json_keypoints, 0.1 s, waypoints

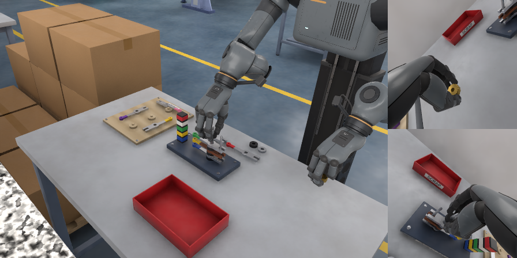R 602 2 105, 0 0 -100, 99 14 0, 19, tips 17 29 123, 25 65 125, 6 64 124, -13 40 62. L 476 279 76, 1 0 -100, -100 4 -1, 21, tips 16 -26 123, 25 -65 125, 6 -64 124, -14 -42 56. Base. Camera 1122 574 619, -52 -66 -55, -79 61 2
{"right": {"points": [602.2, 1.6, 225.4, 582.8, -1.0, 105.4, 621.7, 4.3, 105.4], "thumb": [16.8, 28.9, 123.5], "index": [25.1, 65.0, 125.1], "middle": [5.6, 64.4, 124.5], "ring": [-13.2, 40.3, 62.2]}, "left": {"points": [474.8, 279.8, 195.7, 455.2, 280.2, 75.5, 496.4, 278.4, 75.9], "thumb": [16.5, -26.4, 123.1], "index": [25.1, -64.5, 124.6], "middle": [5.6, -63.8, 124.5], "ring": [-13.5, -42.4, 56.2]}, "base": [0.0, 0.0, 0.000]}

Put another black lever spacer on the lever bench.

{"right": {"points": [603.0, 1.0, 273.4, 589.9, -0.1, 153.5, 614.5, 3.3, 153.3], "thumb": [18.0, 39.7, 120.8], "index": [24.3, 56.8, 123.0], "middle": [5.6, 59.2, 122.8], "ring": [-13.2, 40.3, 58.1]}, "left": {"points": [475.0, 279.5, 196.1, 462.5, 279.6, 76.0, 489.5, 278.5, 76.2], "thumb": [18.2, -42.6, 119.3], "index": [24.2, -55.5, 121.7], "middle": [5.6, -56.6, 121.3], "ring": [-13.4, -42.1, 56.5]}, "base": [0.0, 0.0, -0.001]}
